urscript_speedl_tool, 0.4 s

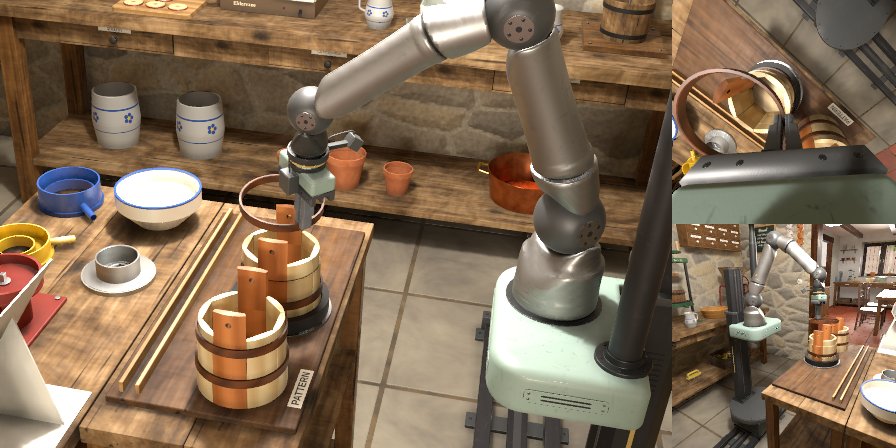R -24 795 1374, -4 99 14, 54 14 -83, 4. Base. Camera 1042, 2 50 86, 100 -4 0

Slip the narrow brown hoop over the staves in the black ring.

speedl(in_tool([-0.013, 0.017, 0.013, -0.12, 0.06, -0.02]), a=5)
rq_move(255)
set_base([0.000, 0.000, 0.000])
